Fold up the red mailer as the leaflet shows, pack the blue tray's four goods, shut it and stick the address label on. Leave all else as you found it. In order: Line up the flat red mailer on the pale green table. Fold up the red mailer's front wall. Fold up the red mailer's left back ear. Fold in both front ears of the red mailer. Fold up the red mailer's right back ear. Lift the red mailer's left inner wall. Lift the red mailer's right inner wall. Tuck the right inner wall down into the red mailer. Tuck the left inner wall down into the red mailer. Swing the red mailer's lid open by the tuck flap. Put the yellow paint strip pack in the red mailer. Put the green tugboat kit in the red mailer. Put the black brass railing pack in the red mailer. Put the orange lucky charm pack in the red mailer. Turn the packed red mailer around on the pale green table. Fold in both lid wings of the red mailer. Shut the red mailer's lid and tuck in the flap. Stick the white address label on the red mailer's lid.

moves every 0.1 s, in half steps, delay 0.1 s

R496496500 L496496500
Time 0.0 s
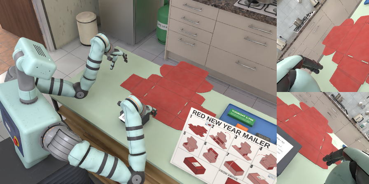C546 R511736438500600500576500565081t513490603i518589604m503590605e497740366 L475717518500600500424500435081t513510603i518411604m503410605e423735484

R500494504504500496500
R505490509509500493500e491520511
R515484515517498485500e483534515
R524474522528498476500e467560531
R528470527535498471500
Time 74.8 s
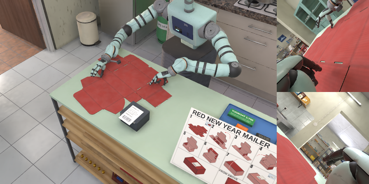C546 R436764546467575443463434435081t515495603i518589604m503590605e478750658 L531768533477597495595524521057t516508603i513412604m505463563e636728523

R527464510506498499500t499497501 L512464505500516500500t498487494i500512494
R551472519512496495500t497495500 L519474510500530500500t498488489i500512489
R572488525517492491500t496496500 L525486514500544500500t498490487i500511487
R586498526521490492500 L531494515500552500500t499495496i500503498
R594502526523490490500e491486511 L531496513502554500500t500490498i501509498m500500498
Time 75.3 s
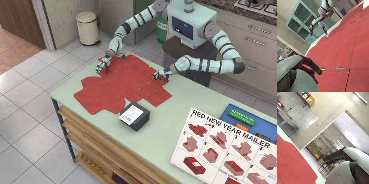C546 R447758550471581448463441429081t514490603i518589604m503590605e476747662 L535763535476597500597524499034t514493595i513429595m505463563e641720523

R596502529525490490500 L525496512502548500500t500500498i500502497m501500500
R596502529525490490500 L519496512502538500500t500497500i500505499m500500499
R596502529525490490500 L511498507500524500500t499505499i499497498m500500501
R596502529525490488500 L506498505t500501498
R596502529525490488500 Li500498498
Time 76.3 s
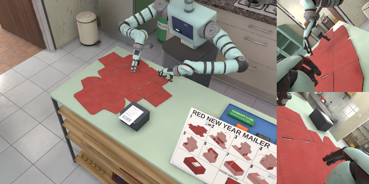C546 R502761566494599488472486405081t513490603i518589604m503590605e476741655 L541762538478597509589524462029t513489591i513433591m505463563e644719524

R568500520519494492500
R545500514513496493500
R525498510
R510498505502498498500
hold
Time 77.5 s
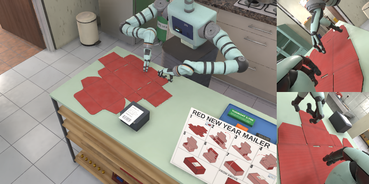C546 R516762570500600500476500403081t513490603i518589604m503590605e478739649 L541762538478597509589524462029t513489591i513433591m505463563e644720524

hold
R502508502 L502508504
R502520504 L501520506
R502530504 L503526506
R502536504500498500500 L504526504
R502536504 L502516504500498500500
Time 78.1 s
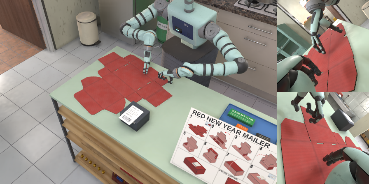C546 R516768570500600500476500403081t513490603i518589604m503590605e478742650 L542768538478597509589524462029t513489591i513433591m505463563e644722524

R502530502
R502526504
R500526502
R498526500m501498502
Rm501498503
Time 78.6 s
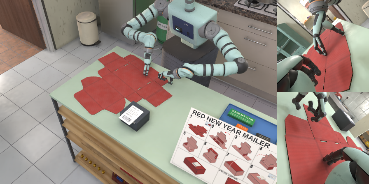C546 R517771570499600497476497403081t513489603i518589604m503591603e479746652 L542769539478597509590524463029t513489591i513433591m505463563e644723524

hold
hold
Rt500502501m501498504
L498498498
Rt500503501m502498504 L496498496
hold
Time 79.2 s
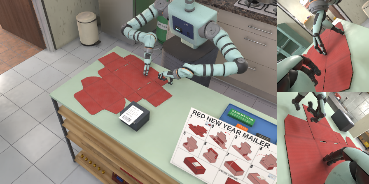C546 R516771570498600496476496403081t513488603i518589604m503590605e479746652 L542769539478597509590524463029t513489591i513433591m505463563e643723524

hold
Rt500503501
hold
L498500498
Rt500504501 L498506498
L498514500
L496520502502502500500
L494522503
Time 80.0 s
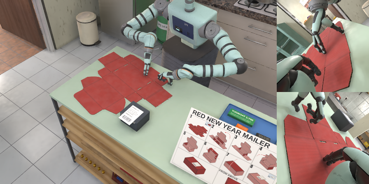C546 R516771570498600496476496403081t513488603i518589604m503590605e479746652 L542771539478597509590524463029t513489591i513433591m505463563e643724524

L489514507
Rt500505502 L487506511
Rm501497502 L485506511
L487506509
hold
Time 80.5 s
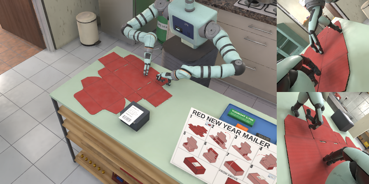C546 R516771570498600496476496403081t513489603i518589604m503591605e479746652 L539773541478597509589524462028t512489590i513433591m505463563e640727524

hold
Rt500505502m502496503 L496502504
L496496504
Rt500506502 L494484503t503499500
L491468507
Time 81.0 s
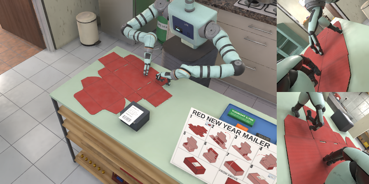C546 R516771570498600496476495403081t513488603i518589604m503590605e479746652 L539772541478597510589524462030t511490591i513433591m505463563e640727524

L485454515t503498499
L480448518t504497499
L487456511
Rt501507502m503496502 L500474498502500502500t504496498
L514512483502500504500t502498499
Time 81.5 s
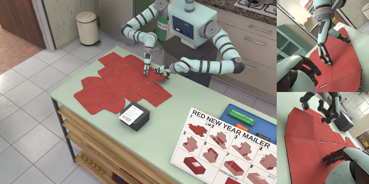C546 R516771570498600496476496403081t513489603i518589604m504590605e479746652 L537761544478597510589524462028t514489591i513433591m505463563e638722523

L522546474503498506500t499501500
L518556478503498506500t498502500
L509548489502500504500
Rt499507502m501496503 L500528496
Rm501495503 L498508498
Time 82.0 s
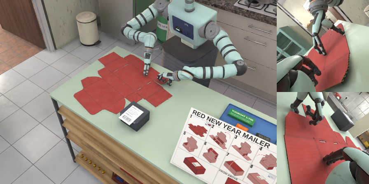C546 R516771570498600496476496403081t513489603i518589604m504590605e479746652 L541772539473596512588529463028t514489590i513433591m505463563e644727525

Rt499508502 Lt499500500
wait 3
L498502498
hold
Rt499508502
Rm501494503 Lt500501500
Rt499509502
hold
R496516500508498497500 L500502500
R494498497 L502502504502496502500
R475484490506492497500m501494502 L505500507502492502500
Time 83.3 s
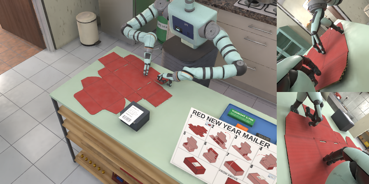C546 R516771570499600497476497403081t513491603i518589604m504590605e479746652 L541773539474596511588529463028t513488590i513433591m505463563e644728525

R443478481506482499500 L511500513500488500500
R420478473502474498500t500495499m499501499 L514500519500486502500
R408486470500470500500t501493499m499504498 L516500522502488502500t502503500e514480503
R401494467500470500500t501493499m499505498 L514500519502488502500
R397498463500468500500 L509500517500486502500
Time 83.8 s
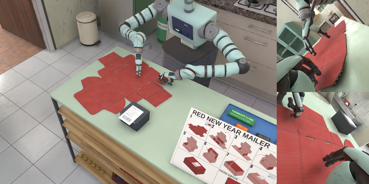C546 R500767564500600500494500400081t512493604i518589604m504586607e476741654 L543773542471595509591530472028t512488590i513433591m505463563e648723525

R405504465498470500500 L505502514500486500500t502502500
R420508471498476500500t500499500 L503502514502488500500
R445520481498484502500 L501502516502488500500
R474532494 L497502516500486500500
R494530499500498502500 L488502519500484500500
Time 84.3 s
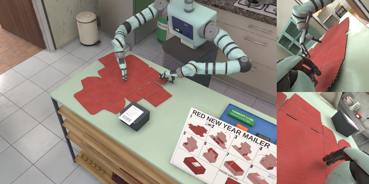C546 R477769555501600500519500402081t513489603i518589604m504590605e478739649 L544772545470595506594530484029t513490591i513433591m505463563e650722526

R498524504 L474502520500480502500t502501500
R498524502 L462502525502476502500e460562496
R498524500 L457500532502476500500t501500500
Rm499499502 L454498542500482500500
L454494548
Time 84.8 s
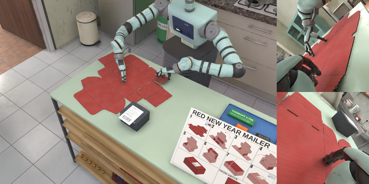C546 R476771555500600497520497402081t513488603i518589604m504590604e479741649 L538772551470595500595530502030t514490591i513433591m505463563e642734526

Rt500502501 L453488550
L451482550500500500500t500499500
Rt500504501m499501502 L448476548500500498500t500498499
L444470545500500496500t500497499
Rt508504502m502500503 L443464529501500494500t500496499
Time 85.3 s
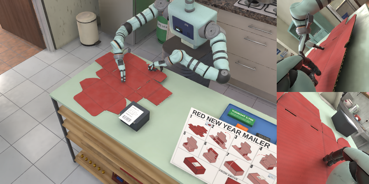C546 R475771554499600497520498402081t506488602i518589604m500590604e479740649 L526769564470595499595530505032t514492591i513433591m505463563e623745526

Rt511504503m504498503 L441458507501500492500t499495499
Rt512505503m504494503 L437458480499500488500t498495498
Rt511505502m505490503 L435462460499500486500t497495498
Rt511506502m505487503 L433478446501500486500t497495498
Rt511506502m506485503 L433498442501502490500t497497499
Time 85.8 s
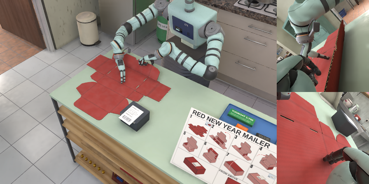C546 R475771554499600497520498402081t509488602i518590604m499599604e479740649 L511759564479598499598521506028t515489590i513433591m505463563e604737526

Rt511507502m506483503 L440512448501502494500t497498499
Rm506482503 L454522458
Rt510507503m506479504 L469524467
Rm505482502 L483514482t497499499
Rt508508503m504482503 L500498498t497500500
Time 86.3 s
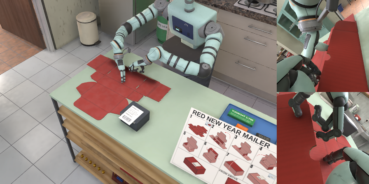C546 R475771554499600497520498402081t514488602i518589604m503594604e479740649 L497763552485599500599515505027t513487590i513433591m505463563e595736529

Rt507508502m504481503 L515486511
Rm504481503 L532468527500500502500
Rt506508502m503480503 L551452541500500504500t498501500
Rt505509502 L554448543499500506500
Rm502479503 L545456536t499501500
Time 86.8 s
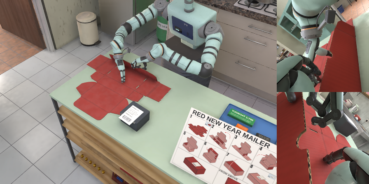C546 R475771554499600497520497402081t515488603i518589604m504593604e479740649 L503757557483598499598517506027t511487590i513433591m505463563e599733527

Rt504509503m502478503 L528470525502502502500t500501500
Rt504510503 L511486511t501501500
Rm502478503 L504496502500500500500t502501500
Rm502477502
hold
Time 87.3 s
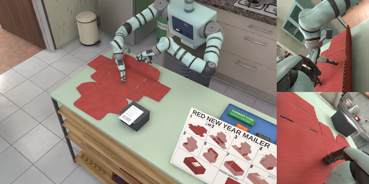C546 R475771554499600497520497402081t514488603i518589604m504592604e479740649 L509750563480598499598520505028t512489590i513433591m505463563e602730525

Rt503511503m502476502
R503516506 L499496492500498500500
R502502504m502476502 L496494478500496500500
R490490499506494499500 L492492453500490500500
R471478489506486501500t501505501m500487501 L489488425500484500500
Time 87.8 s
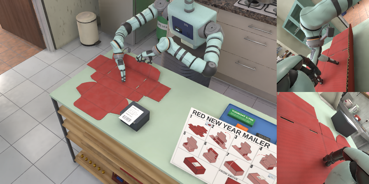C546 R475770554500600498520498402079t516494605i518589604m506582606e478740649 L509750560480598499598520507028t512489590i513433591m505463563e602729525

R454474478504478500500t498498499m500502501 L486486408500482500500
R444488473502474500500t496492498m498516500 L487486400500480502500
R454508478500478502500t496491498m498518499 L489498401
R475524488500486502500m498514498 L490518405498502502500
R490528497500494502500 L492540409498518502500
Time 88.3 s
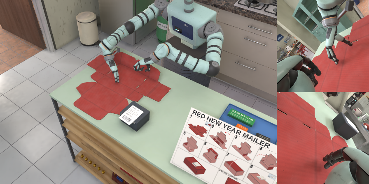C546 R462769548501600500540499408081t513491604i518589604m504585607e488727630 L505748532480598497596520520028t512489590i513433591m505463563e607728523

R500526502 L494560415500534504500
R501526506 L493568419499540506500
R502526504m498503501 L491572421500540504500
R502526504 L490562433498534502500
L492544453498524502500
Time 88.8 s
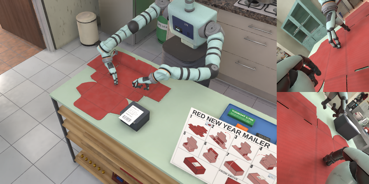C546 R461771547500600497541497409081t513489603i518589604m505588604e491725627 L503763512477597503597523492028t512489590i513433591m505463563e604736526

Rm497505501 L494524473498514502500
L497510490
Rm497506501
hold
Rm496507501 L498498498500500500500
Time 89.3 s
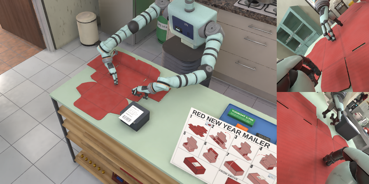C546 R461771547500600497541497409081t513488603i518589604m505587604e490725627 L502769505476597505595524480028t512489590i513433591m505463563e599738528

Rt500502500
Rm496508501
Rt500502501
Rm495509501
Rt500503501
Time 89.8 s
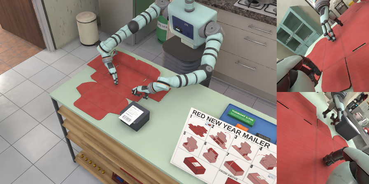C546 R461771547500600497541497409081t513489603i518589604m504588605e490725627 L502769505476597505595524480028t512489590i513433591m505463563e599738528

hold
Rm495509500 L498504498
L498510498
Rt500502500m495508499 L498518498
Rt500503500 L496524500
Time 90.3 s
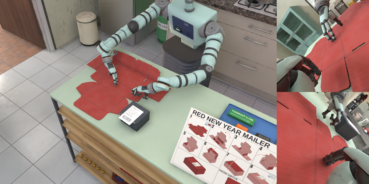C546 R461771547501600496541496409081t513489603i518589604m504590606e490725628 L502770506476597505595524480028t512489590i513433591m505463563e598739528

L494524501
Rt501505501m498503500 L489514507
Rt501506501m499500501 L483510511
Rt502506501m499498501 L483510509
Rt502506501m500496501 L487510507t502501500
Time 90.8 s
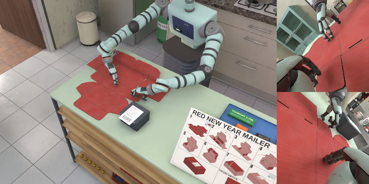C546 R461771548500600498541498409081t512489602i518589604m500597604e491725627 L500773507477597505595524480028t512489590i513433591m505463563e596740530

Rm501495501
Rm501493502
Rm502492502 L494510501t503500500
Rm502491503
Rt503506502m503489503 Lt504500500
Rm503488503
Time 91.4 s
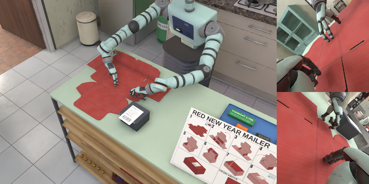C546 R461771547500600498541499409081t512489602i518589604m501596604e491725627 L499773507477597505595523480029t512489590i513433591m505463563e596740530

Rm503487503 L494506503
Rt503506501m504486503 L493502505
Rm504486503 L491488507
Rm504485504 L489472509
Rm503484504 L483456515
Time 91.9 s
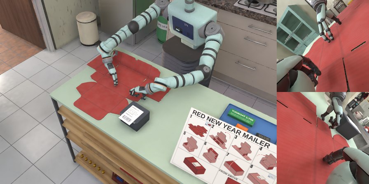C546 R461771547500600498541498409081t514488602i518589604m503594604e491725627 L499771507477597505595524480031t513491591i513433591m505463563e596740530

Rt500506501m503483504 L476450518t504497499
L485456515t504496499
Rm503483503 L498472504502500502500t504495499
Rm503482503 L513508491502500504500t503497499
Rt499505501m503481503 L526544482501500506500t499500500
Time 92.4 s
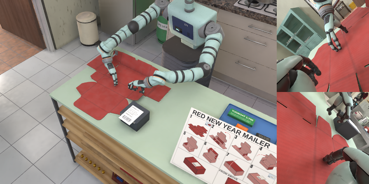C546 R461771547500600498541498409081t514489602i518589604m503594604e491725627 L497762509475597506595525479028t516488591i513433591m505463563e594735528

Rm503480503 L524556484501500506500t497501500
Rm503479503 L513550491502500504500
Rt498505501 L502530498t498501500
Rm503478503
R503526512506498501500m503478502
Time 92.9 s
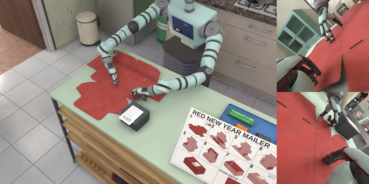C546 R461771546500600497540497409081t514489602i518589604m503593605e491725627 L501773506472596507593529480028t513488590i513433591m505463563e599742529

Rt497506501m503477502
Rm503477502
Rm503476502 L498504500
Lt500502500
Rt496506501
Rm502476502 L491502505
L483500511
